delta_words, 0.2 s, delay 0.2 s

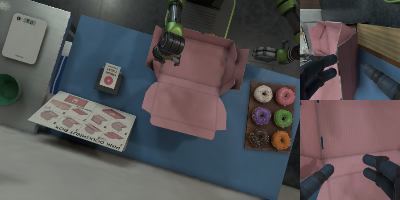R 97 1239 225, 33 93 -15, 93 -34 -11, 44, tips 0 -33 146, 12 28 146, -12 27 147. L 526 1278 262, -84 52 13, 48 84 -26, 39, tips 0 29 145, 12 -28 146, -12 -28 146. Base. Camera 1377, 0 100 3, 100 0 0

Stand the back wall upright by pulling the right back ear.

R left 73 down 8 near 17 tipaway 10 ccw 6 tipleft 6 close 10t500507500i500497500m500497500 L down 1 open 1t500500500i500500500m500500500
